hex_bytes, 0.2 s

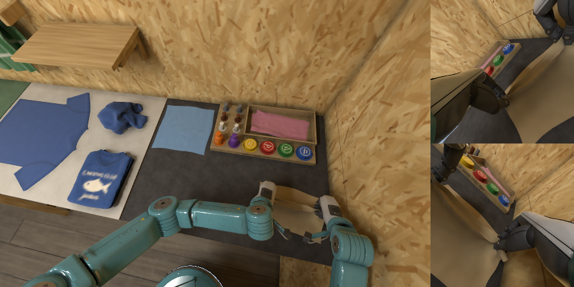R 315 730 117, 6 100 5, 26 -7 96, 0, tips 16 41 126, 22 53 126, 5 48 126. L 136 729 167, 2 100 7, -36 7 -93, 0, tips 15 -41 123, 17 -55 125, 5 -52 124. Base. Camera 781, -5 88 48, 100 6 0

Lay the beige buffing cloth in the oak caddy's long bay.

80A7CE8658287FE7FEFFF800800800800800800800800800801802829800800800FFF800800800800800800800800800800800800
